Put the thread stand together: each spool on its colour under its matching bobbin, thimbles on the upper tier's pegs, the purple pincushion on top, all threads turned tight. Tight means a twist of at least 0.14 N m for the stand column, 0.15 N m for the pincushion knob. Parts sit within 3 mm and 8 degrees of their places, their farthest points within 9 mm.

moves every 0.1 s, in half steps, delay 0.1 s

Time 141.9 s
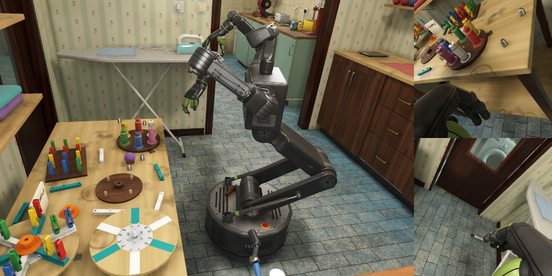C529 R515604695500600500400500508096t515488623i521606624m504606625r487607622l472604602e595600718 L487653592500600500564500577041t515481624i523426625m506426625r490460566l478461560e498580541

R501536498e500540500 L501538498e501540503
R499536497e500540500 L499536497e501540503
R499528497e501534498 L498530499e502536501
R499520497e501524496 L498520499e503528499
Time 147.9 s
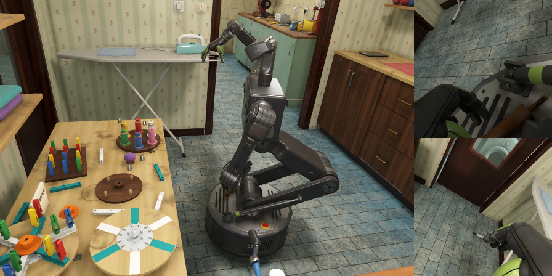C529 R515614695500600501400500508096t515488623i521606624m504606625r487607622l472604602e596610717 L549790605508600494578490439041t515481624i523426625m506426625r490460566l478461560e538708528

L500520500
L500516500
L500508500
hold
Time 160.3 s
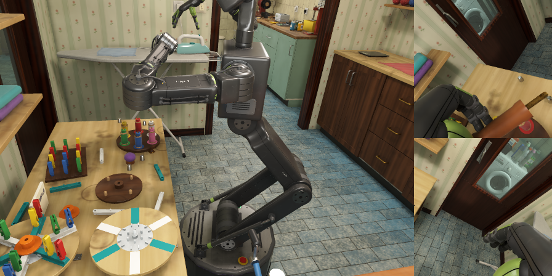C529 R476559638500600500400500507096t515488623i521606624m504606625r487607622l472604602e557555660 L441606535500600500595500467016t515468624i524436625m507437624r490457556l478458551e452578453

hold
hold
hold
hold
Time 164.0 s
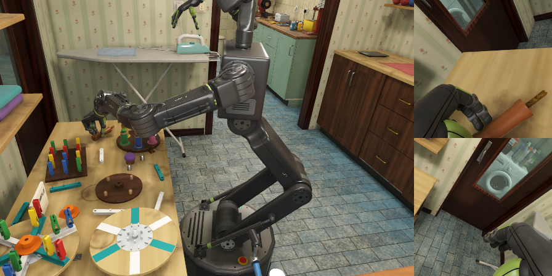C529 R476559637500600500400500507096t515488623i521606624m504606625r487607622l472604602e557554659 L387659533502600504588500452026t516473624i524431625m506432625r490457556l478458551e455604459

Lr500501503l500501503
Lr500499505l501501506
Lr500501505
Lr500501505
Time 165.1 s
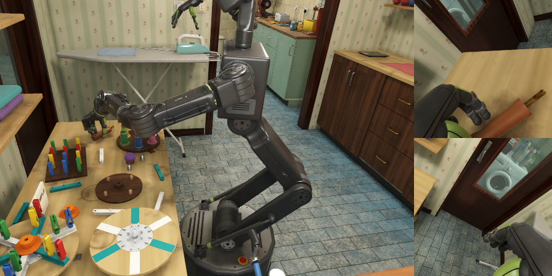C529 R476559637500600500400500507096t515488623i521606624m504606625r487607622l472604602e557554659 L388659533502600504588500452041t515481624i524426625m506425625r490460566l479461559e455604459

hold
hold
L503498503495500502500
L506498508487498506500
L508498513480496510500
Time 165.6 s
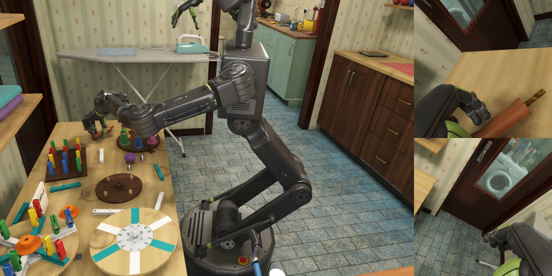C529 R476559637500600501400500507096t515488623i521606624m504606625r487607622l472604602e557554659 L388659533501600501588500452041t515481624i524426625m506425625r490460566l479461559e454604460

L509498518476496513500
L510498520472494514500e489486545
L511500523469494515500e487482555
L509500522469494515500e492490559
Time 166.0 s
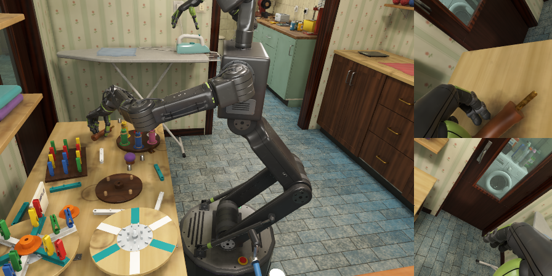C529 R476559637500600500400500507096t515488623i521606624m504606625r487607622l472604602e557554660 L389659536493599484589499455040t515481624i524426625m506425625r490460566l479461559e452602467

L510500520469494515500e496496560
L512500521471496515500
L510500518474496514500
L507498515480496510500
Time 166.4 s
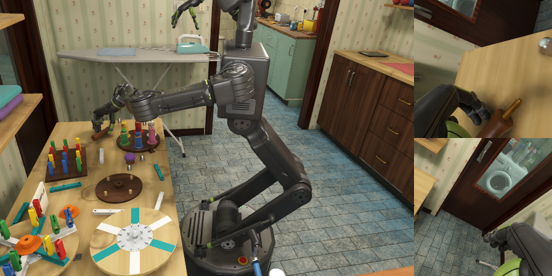C529 R476559637500600500400500507096t515488623i521606624m504606625r487607622l472604602e557554659 L391660541482590460591500459040t515481624i524426625m506425625r490460566l479461559e451601483

L505498510485496507500
hold
hold
hold
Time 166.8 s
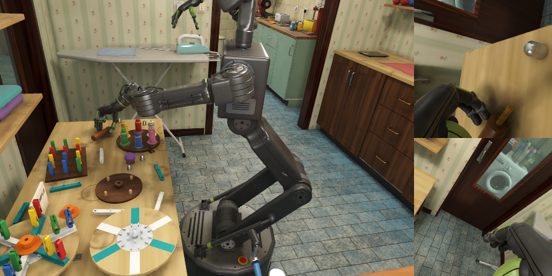C529 R476559637500600500400500507096t515488623i521606624m504606625r487607622l472604602e557554659 L391659543479585451592500462040t515481624i524426625m506425625r490460566l479461559e452601487

Lt500489500i500511500m500511500
hold
Lt500489500i500511500m500511500
Lt500497500m500504500
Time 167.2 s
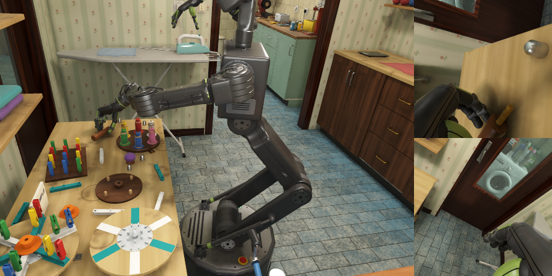C529 R476559637500600501400500507096t515488623i521606624m504606625r487607622l472604602e557554659 L391660543479585451592500461023t515473624i524435625m506435625r490460566l479461559e452601487

Lt501498499i499503499m500501500
Lt502488496i498507498m500504498r500500498l500499499
Lt503478492i498511496m499508496r500500497l500500497
Lt503476492i498512496m499509496l501500497
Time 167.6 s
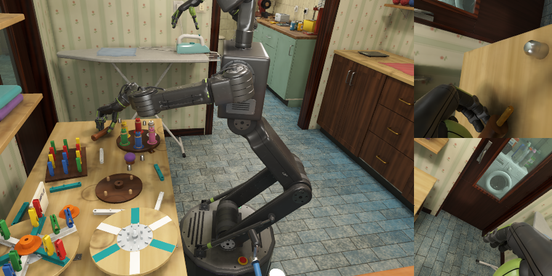C529 R476559637500600500400500507096t515488623i521606624m504606625r487607622l472604602e557554659 L391660543479585451592500461021t515472624i524436625m506437625r490460566l479461559e452601487

Lt502477492i498514495m499510496r500500497l501500497
Lr500500497l501499497
hold
Lt502484496i499510497m500506498r500500497l500500498
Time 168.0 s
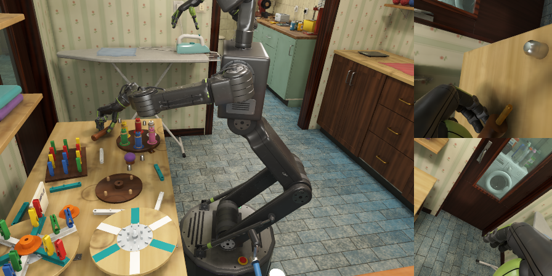C529 R476559637500600500400500507096t515488623i521606624m504606625r487607622l472604602e557554659 L391660543479585451592500461018t514470623i523436625m506438624r490460561l479460555e452601487

Ll500500498
Lr500499497
Ll500499498
hold
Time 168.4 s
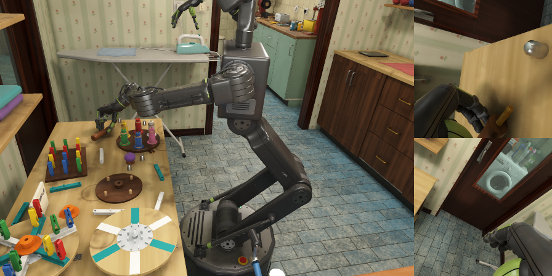C529 R476559637500600500400500507096t515488623i521606624m504606625r487607622l472604602e557554659 L391660543479585451592500462019t514471624i524436625m506438624r490460558l479460553e452601487

hold
L503482499r499499499l500499499
L503464499
L499456496504500499500
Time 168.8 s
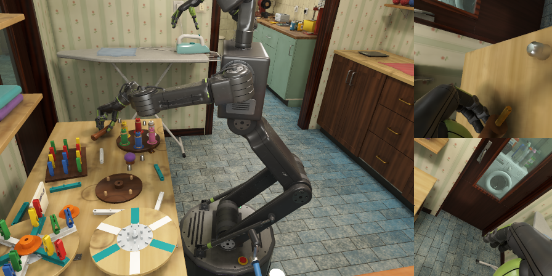C529 R476559637500600500400500507096t515488623i521606624m504606625r487607622l472604602e557554659 L391657543479585451592500461019t514471624i524436625m506438624r490459557l478459551e452600487

L498460493508500496500t503484495r500498499
L499472491518500491500
L501482492527500488500t503483495e497494461
L499486491532500486500t503480493i498512496m500507497e498498457
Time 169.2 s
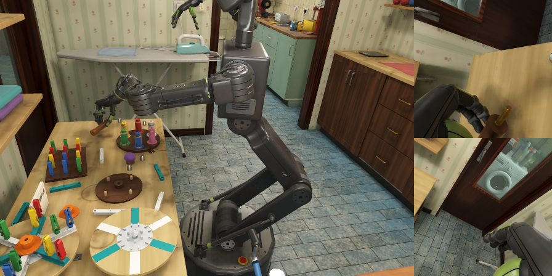C529 R476559637500600500400500507096t515488623i521606624m504606625r487607622l472604602e557554660 L391650542484591463592500461019t515471624i524436625m506438624r490457556l478459551e450597480

L498486493533500484500t503478492i498513496m500509497e503506456
L499490491533500484500t503476491i498514495m500509496e504510457
L499488491535498485500e506510458
L497488490535498485500t503477492e508512458
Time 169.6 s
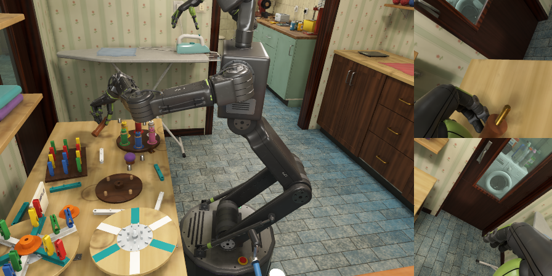C529 R476559637500600500400500507096t515488623i521606624m504606625r487607622l472604602e556554660 L391648542496599488592499462018t514470624i524436625m506437625r490457556l478459551e451598470

L497490490535500485500t503478492e509514461
L499490491534500487500
L499488491534498487500
L500490489533500484500t503482494i498511497m499507497
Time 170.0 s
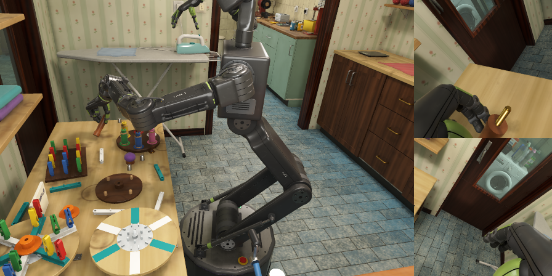C529 R476559637500600500400500507096t515488623i521606624m504606625r487607622l472604602e556554660 L391646541507599514593499462018t514470624i525436625m506438625r490457556l478459551e453602462

L498490489535500485500t503486496i498509497m499505498
L497490490535498485500
L497490490535498485500m500505498
L499490491535500485500i498510497
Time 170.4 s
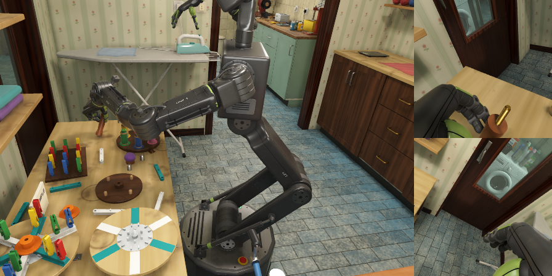C529 R476559637500600500400500507096t515488623i521606624m504606625r487607622l472604602e556555660 L390644540517592536593498462019t515470624i524436625m506438625r490457556l478459551e455605458

L499492491532500486500
L499492491532500486500t503484495i498511497m500506498
L499494491535500485500
L499496491535500485500
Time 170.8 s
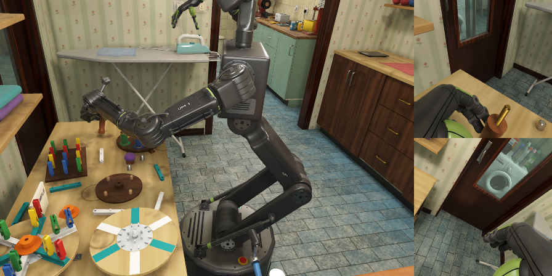C529 R476559637500600500400500507096t515488623i521606624m504606625r487607622l472604602e556555660 L390642540528574561592497461019t515470624i524436625m506438625r490457556l478459551e459613455

L498498493532500486500
L500500494530498487500
L501502496525498488500
L501508496515500493500
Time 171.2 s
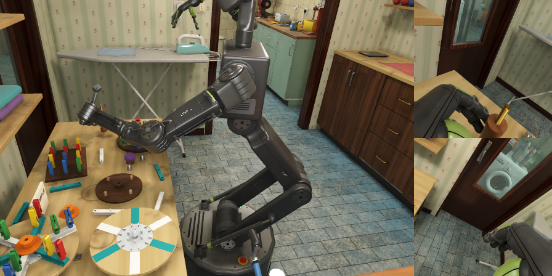C529 R476559637500600500400500507096t515488623i521606624m504606625r487607622l472604602e556555660 L390642539533557575592497462019t515470624i524436626m506438625r490457556l478459551e462617456

L501516496
L501512496t502485496m500505498
L501502498
hold
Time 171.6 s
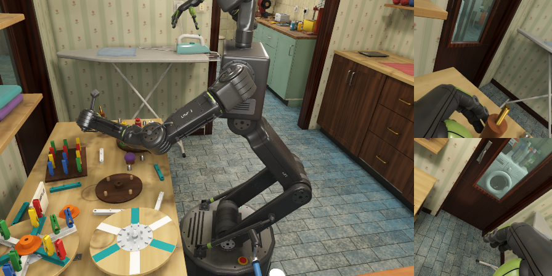C529 R476559637500600500400500507096t515488623i521606624m504606625r487607622l472604602e556555660 L390645539534553577592497461019t515471624i524436625m506438625r490457556l478459551e463620458

hold
L503500499497500503500
L503500499494500504500
L501502498492500504500
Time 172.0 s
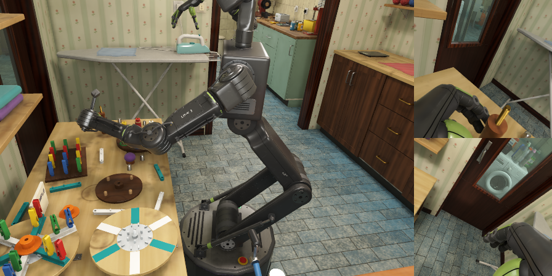C529 R476559637500600500400500507096t515488623i521606624m504606625r487607622l472604602e556555660 L390645539533556576592497461019t515471624i524436625m506438625r490457556l478459551e463620458

L501502498492500504500
L503504499494500504500
L503504499
hold
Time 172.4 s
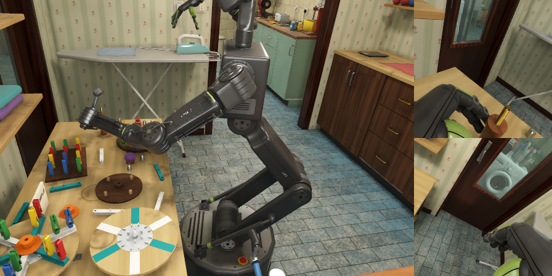C529 R476559637500600500400500507096t515488623i521606624m504606625r487607622l472604602e556555660 L390646539532560574592498461019t515471624i524436625m506438625r490457556l478459551e462619458

L503500499t501489497i499507498m500503499
Lt500496499i500502499m500501499
Lt500501500i500499500m500499500
Lt500503500i500497500m500497500
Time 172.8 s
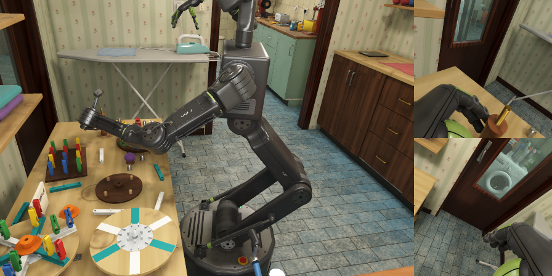C529 R476559637500600500400500507096t515488623i521606624m504606625r487607622l472604602e556555660 L390647539532560574592498461020t515472624i524435625m506437625r490457556l478459551e463620458

Lt500505500i500495500m500495500
Lt501511500i500489500m500488500r500502504l500500503
Lt501509500i500492500r500501503l500501503
Lt500505500r500502507l501502506
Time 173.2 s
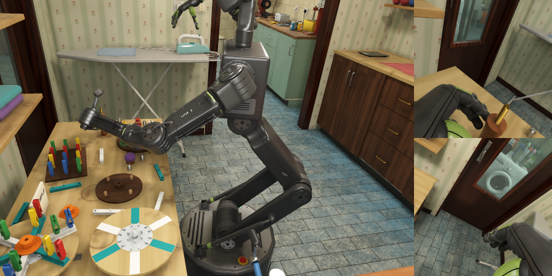C529 R476559637500600500400500507096t515488623i521606624m504606625r487607622l472604602e556555660 L390647539532560574592498461039t515481624i524426626m506427625r490458559l478459553e463620458

Lr500500504l500501504
Lr500500504l500500503
Lr500500502l500500502
Lr500500502
hold
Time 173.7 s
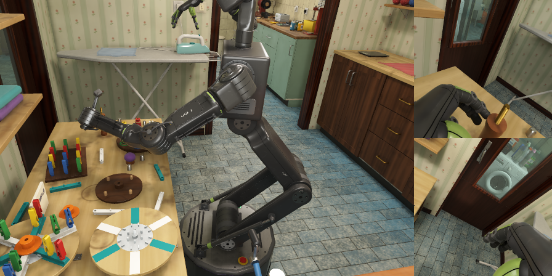C529 R476559637500600500400500507096t515488623i521606624m504606625r487607622l472604602e556555660 L390647539532560574592498461042t515482624i524425626m506425625r490459564l478460558e463620458

Lr500500502l501500501
Lr500501501
Lr500501501l500500501
hold
L501498498498500499500t500505500i500496500m500496501
L501496498494496500500e495488490
L503492499489492502500
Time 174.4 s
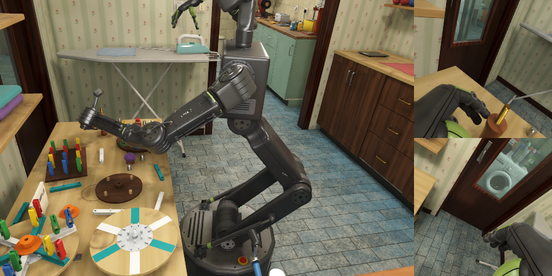C529 R476559637500600500400500507096t515488623i521606624m504606625r487607622l472604602e556555660 L390647539531561572593497462048t515485624i524422626m506422626r490460566l478460559e462618457

L504488499480488504500m500498500
L505486504473486503500
L505486504471484503500
L505486504469482504500
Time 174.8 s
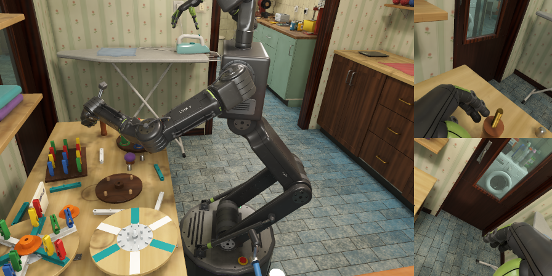C529 R476559637500600501400500507096t515488623i521606624m504606625r487607622l472604602e556555660 L390645540523574563596493473051t515486624i524421626m506420626r490460566l478460559e460612453

L505486504469480504500
L505484504469480504500
L503486503469482504500
L502486505469482504500
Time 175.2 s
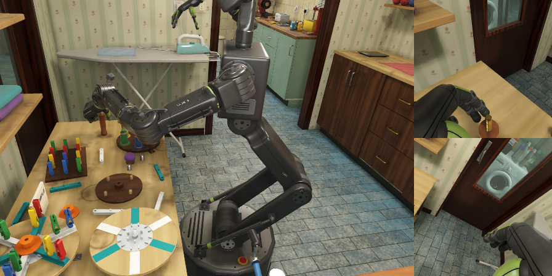C529 R476559637500600500400500507096t515488623i521606624m504606625r487607622l472604602e556555660 L390643540512588546599492490051t515486624i524421626m506420626r490460566l478460559e456605455

L504486506467480503500
L504484506467480503500
L502486505469482504500
L503488503469482504500e482466551
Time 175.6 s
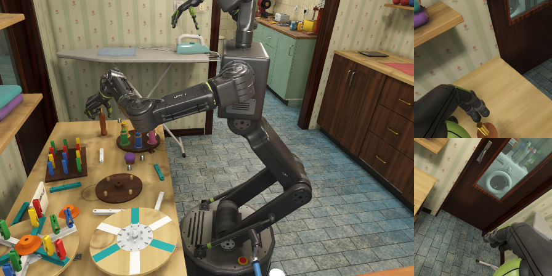C529 R476559637500600500400500507096t515488623i521606624m504606625r487607622l472604602e556555660 L390641541505596527600493505051t515486624i524421626m506420626r490460566l478460559e453601462

L505490504469482504500
L502488505471484503500t500499500i500501500m500501500
L503492503478488503500t501492499i499504499m500504499l501500500
L504494501484492503500t500496500i500503500m500504500
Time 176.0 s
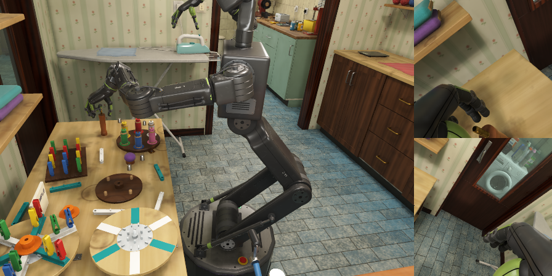C529 R476559637500600500400500507096t515488623i521606624m504606625r487607622l472604602e556554660 L390639541500600504598499519048t515485624i524422625m506421625r490460566l478460559e449594475

L503496499491496501500t501490499i499505499m500505499r500500499
L501496498t500501500i500499500m500500501r500500501
Li500499500m500499500
Lr500500501
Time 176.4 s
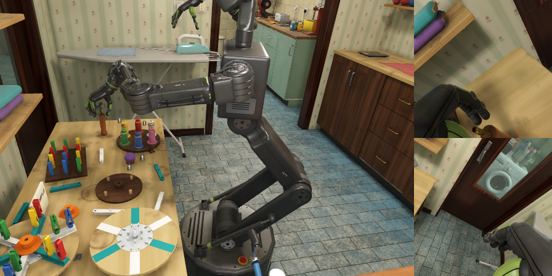C529 R476559637500600500400500507096t515488623i521606624m504606625r487607622l472604602e556554660 L390638541500600500598500521040t515479624i523425625m506424625r490460566l479460559e449593477

L503500499t500496501i500505501m500507500
L503506499t500489500i500511500m500512500
L503512499t500489500i500512500m500512500
L503508499t500497499i500502499m500501499r500500499
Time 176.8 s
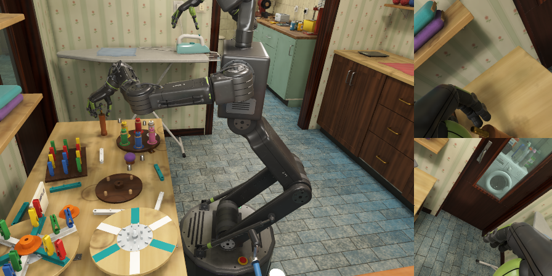C529 R476559637500600500400500507096t515488623i521606624m504606625r487607622l472604602e556554660 L390640541500600500598500521025t515473624i524433625m506433625r490460566l479460559e449594478

L503502499t500493499i500503499m500503499r500500498l500500499
Lt501488497i499505499m500504498r500500497l500500497
Lt501487497i499507499m500507498r500500497
Lt501488497i499507499r500500497
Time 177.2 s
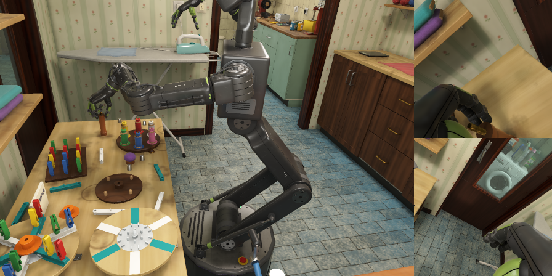C529 R476559637500600500400500507096t515488623i521606624m504606625r487607622l472604602e556554660 L390641541500600500598500521021t515470624i523434625m506434625r490460564l479460557e450594478

Lm500506498r500500497l501499498
Lt501488497i499507498r500500497l501499498
Lr500500497l501499498
L501496498r500500497l500500498
